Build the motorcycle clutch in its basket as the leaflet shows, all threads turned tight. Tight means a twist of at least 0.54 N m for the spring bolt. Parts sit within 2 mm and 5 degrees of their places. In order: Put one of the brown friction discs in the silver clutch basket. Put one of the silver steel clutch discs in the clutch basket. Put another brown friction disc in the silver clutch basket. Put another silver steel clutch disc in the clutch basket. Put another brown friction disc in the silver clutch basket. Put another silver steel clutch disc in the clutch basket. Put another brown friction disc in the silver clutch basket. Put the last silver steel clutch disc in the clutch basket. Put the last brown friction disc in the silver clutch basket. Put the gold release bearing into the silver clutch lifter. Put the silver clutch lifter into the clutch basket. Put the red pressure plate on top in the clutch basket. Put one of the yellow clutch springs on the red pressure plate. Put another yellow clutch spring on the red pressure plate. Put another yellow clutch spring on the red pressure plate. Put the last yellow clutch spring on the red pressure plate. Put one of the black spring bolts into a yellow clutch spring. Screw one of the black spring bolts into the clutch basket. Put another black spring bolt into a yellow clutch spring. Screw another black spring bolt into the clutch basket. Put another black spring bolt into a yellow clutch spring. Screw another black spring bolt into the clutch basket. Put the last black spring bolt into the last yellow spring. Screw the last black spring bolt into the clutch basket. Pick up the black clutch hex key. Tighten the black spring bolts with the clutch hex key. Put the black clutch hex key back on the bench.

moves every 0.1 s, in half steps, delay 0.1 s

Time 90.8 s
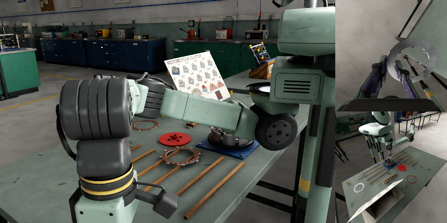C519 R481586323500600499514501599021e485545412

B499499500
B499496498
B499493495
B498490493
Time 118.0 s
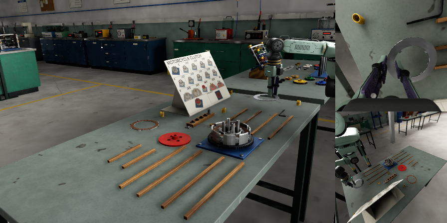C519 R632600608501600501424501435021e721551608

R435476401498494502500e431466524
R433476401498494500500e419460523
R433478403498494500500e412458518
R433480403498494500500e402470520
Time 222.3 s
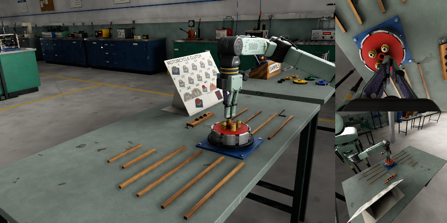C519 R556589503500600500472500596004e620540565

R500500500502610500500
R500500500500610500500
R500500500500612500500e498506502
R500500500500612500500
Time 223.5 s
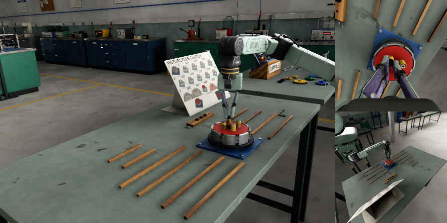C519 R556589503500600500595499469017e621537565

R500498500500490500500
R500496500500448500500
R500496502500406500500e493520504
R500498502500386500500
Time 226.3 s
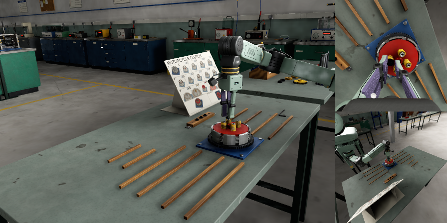C519 R556588502500600499534499406018e616553566

R500500500500500500500
hold
R500500498500508500500
R500500498500550500500e504488501
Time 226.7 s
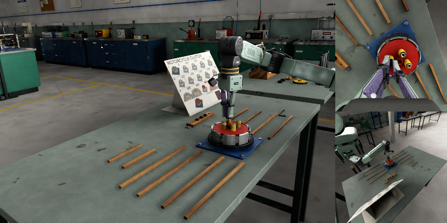C519 R556589502500600500534500406005e616553566

R498500498500594500500
R498500498500614500500e506480499
R498500498500620500500
R498500498500620500500e506480499
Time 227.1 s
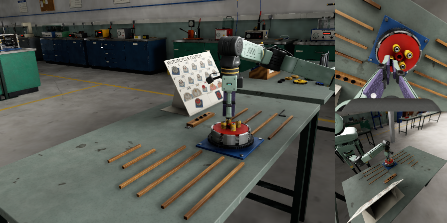C519 R556589502500600500465500406005e616550566

R496500501500616500500
R496500501500618502500e508476498
R496500501500620502500
R498500500500620500500e510474498
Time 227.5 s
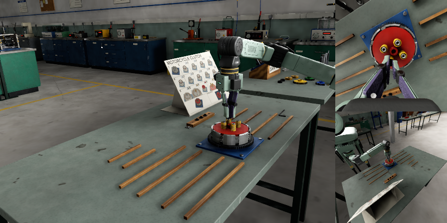C519 R556589503500600500405500468005e618546565

R498500500500618500500
R498500502500618502500e510474498
R498500502500618502500
R498500502500618500500e502498500
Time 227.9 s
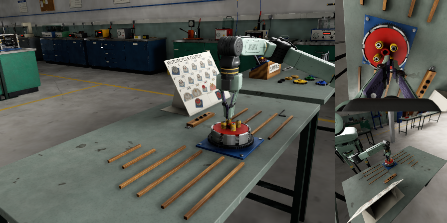C519 R556589503500600500416500554005e620540565

R498500502500618500500
R500500502500620500500e500502502
R500500502500622502500
R500500502500618502500e500500502
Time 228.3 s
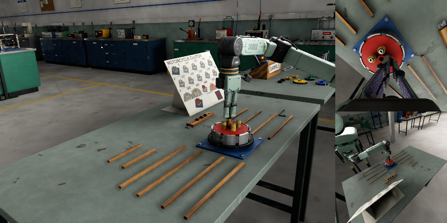C519 R556589503500600500500500600005e620539565

R500500502500620500500e498506502
R500500500500620500500
R502500500500620500500e498502500
R502500500500618500500
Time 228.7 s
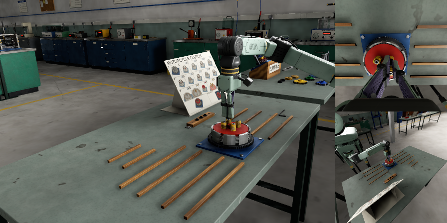C519 R556589503500600500571500570005e620540565

R502500500500620500500
R500500498500616500500e498504500
R500500498500612500500
R500500498500570500500
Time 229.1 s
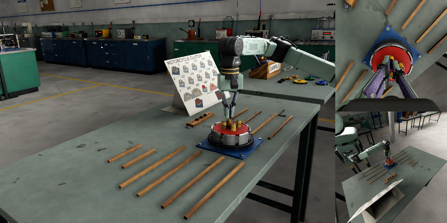C519 R556589503500600500599500489005e620540565

R500500500500524500500
hold
hold
R500500500500500500512
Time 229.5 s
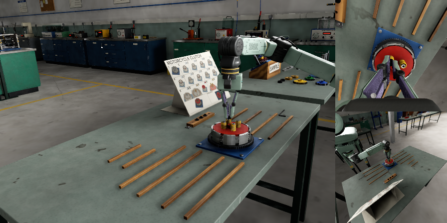C519 R556589503500600500595500469005e620539565

hold
hold
hold
hold
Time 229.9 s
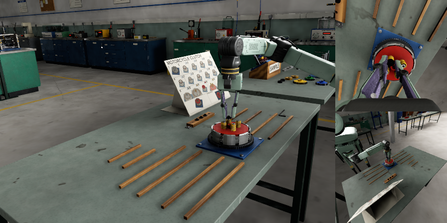C519 R556589503500600500595499469018e620539565

hold
R500498500500472500500
R500498502500426500500e494514501
R500498502500394500500
R500500502500384500500e492520502
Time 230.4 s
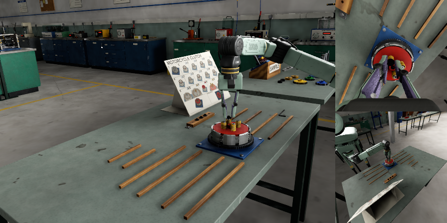C519 R556589503500600500600500495018e620541566

R498500500500380500500
R498500502500380500500
R498500500500380500500e492522500
R498500500500384500500
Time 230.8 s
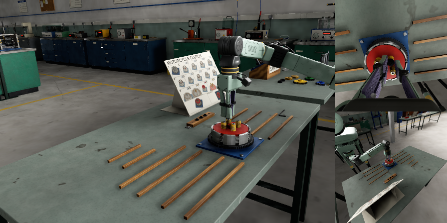C519 R556588503501600500566500575018e618547566

R498500500500382500500e494516499
R496502501500382502500
R498500498500382502500e500500500
R500500498502382500500e504486497
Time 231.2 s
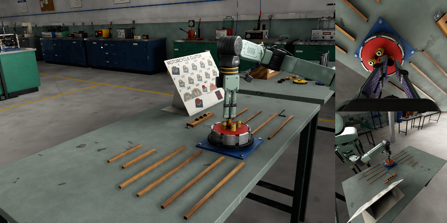C519 R556588503500600500484500599018e616551566

R498498498502382500500
R498500498500380500500e496512499
R500502498500382500500e500500500
R502500498500380500500e504486499
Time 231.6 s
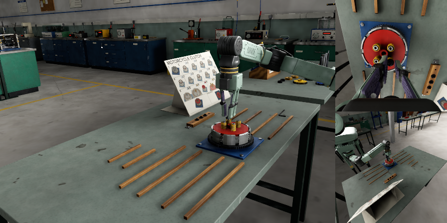C519 R555588503500600500413500549018e616551565

R500500498500382500500
R500500498500380500500e496512499
R502500498500382500500e502494500
R502500498500384500500e504488501
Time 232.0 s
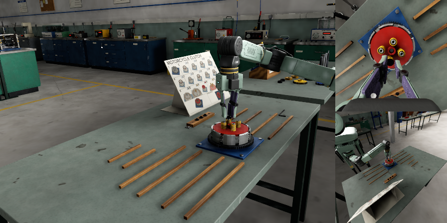C519 R555589502500600500408500462018e616551565

R502500500500384500500
R502500500500382500500e496512501
R502502500500380500500e504490501
R502502500500384500500e507490505
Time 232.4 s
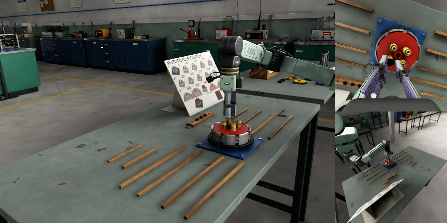C519 R556589502500600500472500404018e616551565

R502502502500410500489
R500500500500454500500
R500500500
hold
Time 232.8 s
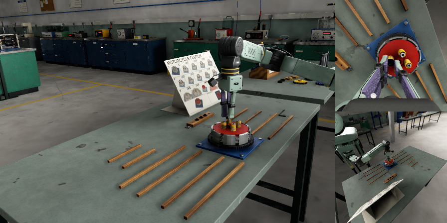C519 R556589502500600500534500406012e616550566

hold
hold
R500500498500526500500
R498500498500574500500e506486501
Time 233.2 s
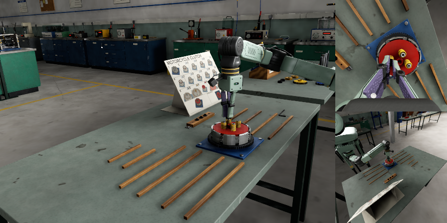C519 R556589502500600500534500406005e616550566

R498500498498608500500
R498500498500616500500e505480497
R498500498500616500500
R498500498500618500500e508478498
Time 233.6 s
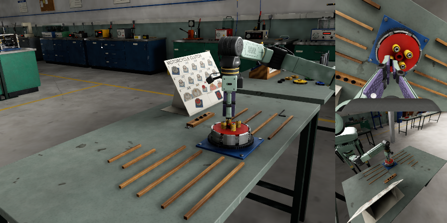C519 R556589502500600500466500406005e617547566

R496500501500620500500e510472498
R496500501500618500500
R496500501500618502500e510476498
R498500500500620502500
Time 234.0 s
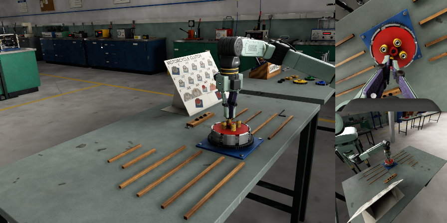C519 R556589503500600500406500467005e619542565

R498500502500622502500e502496500
R498500502500620500500
R498500502498620500500
R498500502500618502500e503500504
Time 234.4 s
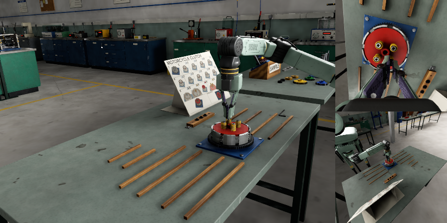C519 R556589503500600501416500554005e620540565

R500500502500620502500
R500500502500616500500e498504502
R500500502500620500500
R500500502500620500500
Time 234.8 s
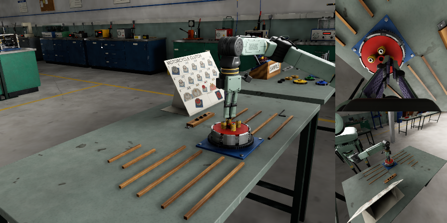C519 R556589503500600501489499599005e620540565

R500500500500620500500e500504502
R500500500500616500500
R502500500500620502500e499508504
R502500500500622502500
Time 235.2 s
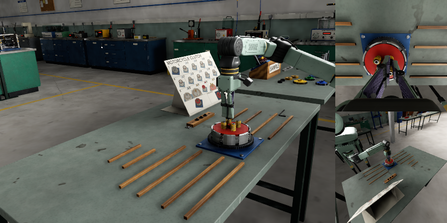C519 R556589503501600500578499562005e620540565

R500500498500618500500
R500500498500618500500
R500500498500594500512e500500500
R500500500500544500500
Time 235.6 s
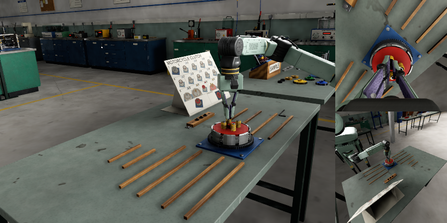C519 R556589503500600500599500489005e621538565

R500502500500510500500
hold
R500500500500474500500
R500498502500426500500
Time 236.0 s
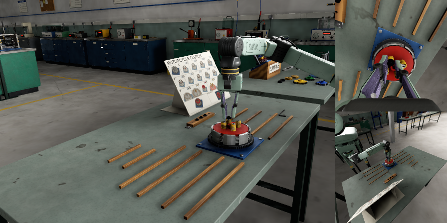C519 R556589503500600500596500472018e620540565

R500498502500392500500e493522504
R500498502500382500500
R498498500500382500500e492522500
R498502502500380500500
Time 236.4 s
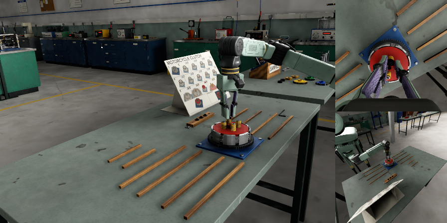C519 R556589503500600500588500547018e618545566

R498502502500380500500e492520500
R498500500500382500500
R498500498502382500500e493516497
R498500500502382500500
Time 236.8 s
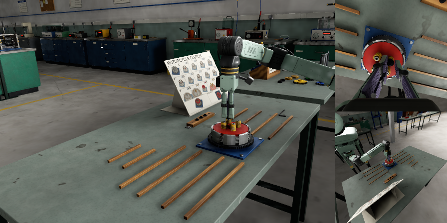C519 R556589503500600500528500596018e617549566

R498500498500384500500e502494500
R498502498500382500500e504488499
R498498500500382500500
R498500498500380500500e496514499
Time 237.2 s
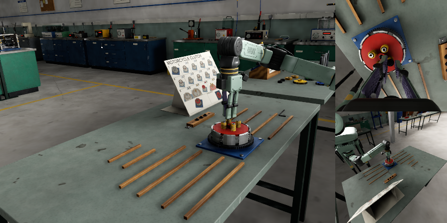C519 R555589503500600501443500582018e617549566

R500502498500382500500e502492500
R501500496500380500500e504488501
R500498498500382500500
R500500498500384500500e496514499
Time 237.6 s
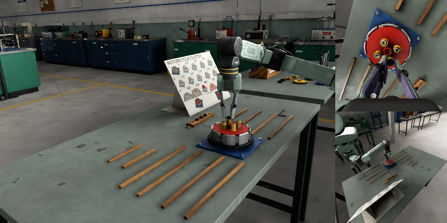C519 R555589503500600500400500495018e616550565

R502502498500382500500e502494500
R502500498500380500500e504490501
R502498500500384500500e500502502
R502500500500384500500e498510502
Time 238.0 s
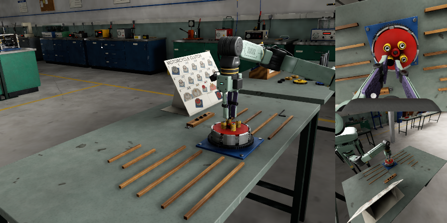C519 R556589502500600500433500426018e616550565

R502502500500380500500e505494503
R502502500500382500500e505494503
R502502502500408500500
R500502500500458500500
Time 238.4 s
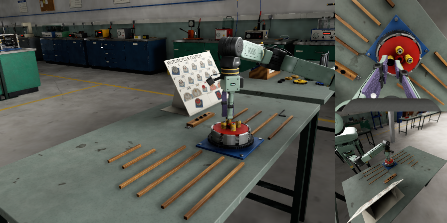C519 R556589502500600500524500403018e616550566

hold
hold
hold
R500500500500500500489
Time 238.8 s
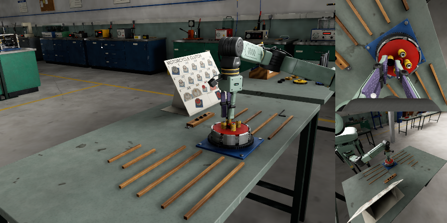C519 R556589502500600500534500406018e616551566

R500498500
hold
hold
hold
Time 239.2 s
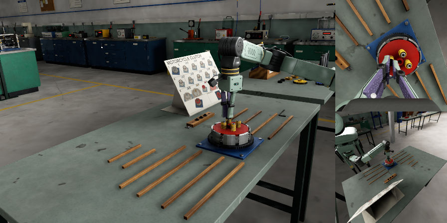C519 R556589502500600500535500406006e616551566

hold
R500500498498526500500e502492502
R498500498498574500500
R498500498500608500500e506482499
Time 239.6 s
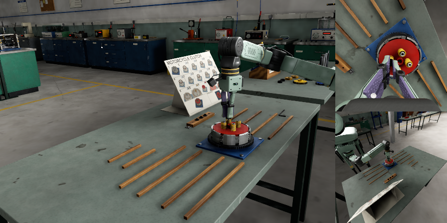C519 R556589502500600500520500402005e616550566

R498500498500618500500
R498500498500620500500e508476498
R496500499500620500500
R496500501500616500500e507476496
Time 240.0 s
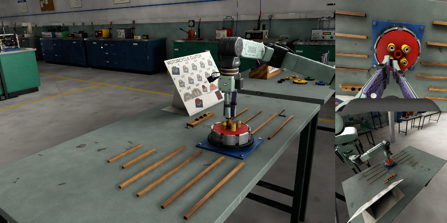C519 R556589502500600500437500422005e618546566

R496500501500620502500
R498500500500620502500e509474496
R498500500500618500500
R498500502500618500500e502496500
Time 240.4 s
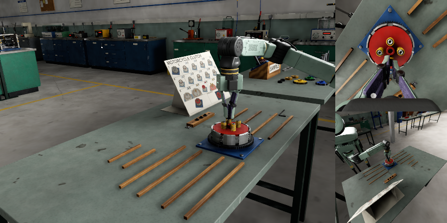C519 R556589503500600500401500513005e620540565

R498500502500616502500
R498500502500616502500
R498500502500620500500e500502502
R500500502500620500500
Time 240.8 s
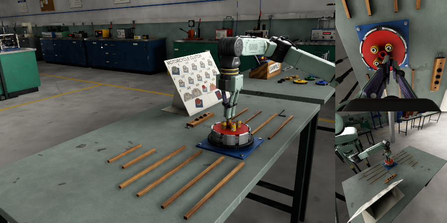C519 R556589503500600501447500585005e620540565

R500500502500620502500e501504504
R500500502500620502500
R500500502500618500500
R500500500500616500500e500504502
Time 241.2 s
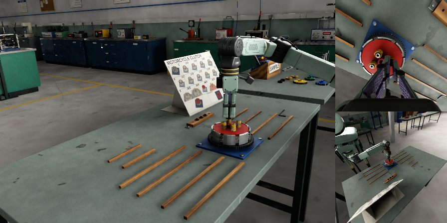C519 R556589503500600501523499597005e620540565

R500500500500620500500
R502500500500618500500e501504504
R502500500500620502500
R500500498500620500500
